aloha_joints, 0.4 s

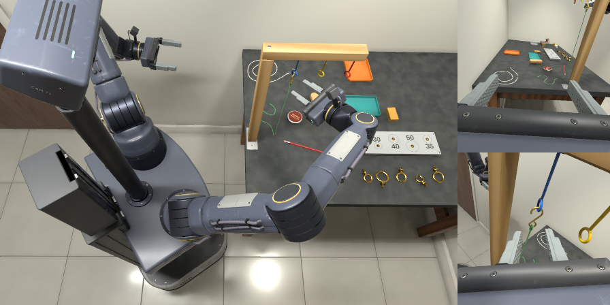R joints 26 32 34 81 36 71 60, 523 -87 365, 3 95 -32, 93 9 35, 36. L joints 79 26 9 118 64 84 22, 341 374 197, 77 -64 -7, -63 -77 3, 110. Torso joints 520. Base. Camera 14 -424 1103, 26 35 -90, 82 -56 2
[1.375, 0.456, 0.163, 2.054, 1.120, 1.458, 0.380, 1.00, 0.458, 0.564, 0.589, 1.412, 0.627, 1.233, 1.046, 0.33, 0.520, 0.000, 0.000, 0.000]

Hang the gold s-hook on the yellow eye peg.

[1.375, 0.456, 0.163, 2.054, 1.120, 1.458, 0.381, 1.00, 0.398, 0.542, 0.588, 1.466, 0.595, 1.120, 1.019, 0.33, 0.520, 0.000, 0.000, -0.001]
